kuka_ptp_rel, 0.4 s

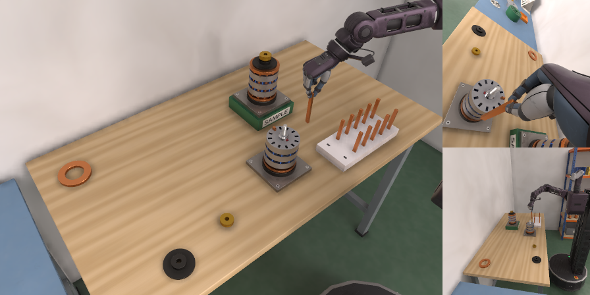R joints 107 34 -107 97 111 -43 -12, 511 -1 272, 0 3 -100, 37 93 3, 0, tips 13 34 104, 15 47 106, 5 37 52, -9 36 47, -18 35 43. Torso joints 720. Base. Camera 19 681 891, 56 -42 -72, -60 -80 0

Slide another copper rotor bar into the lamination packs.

PTP_REL {A1 -0.19, A2 -10.00, A3 -3.50, A4 -9.93, A5 -3.43, A6 4.52, A7 10.76}
SET_thumb({thumb_x 1.0, thumb_y 0.0, thumb_z 0.0})
SET_torso({t1 -1.2})
